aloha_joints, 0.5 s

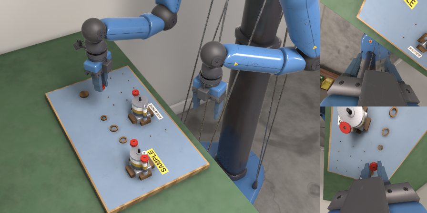R joints -16 10 101 0 -111 -109, 476 -103 146, 1 -1 -100, 82 57 0, 23. L joints -19 -34 139 0 -105 44, 217 170 138, 0 0 -100, 42 -91 0, 67. Torso joints 832. Base. Camera 779 864 1004, -35 -63 -70, -87 49 0
[-0.324, -0.590, 2.425, 0.001, -1.837, 0.759, 0.71, -0.280, 0.180, 1.771, -0.008, -1.944, -1.902, 0.25, 0.832, 0.000, 0.000, 0.000]

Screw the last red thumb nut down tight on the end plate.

[-0.324, -0.591, 2.426, 0.001, -1.836, 0.760, 0.71, -0.586, 0.100, 1.872, -0.003, -1.963, -1.804, 0.00, 0.832, 0.000, 0.000, 0.000]
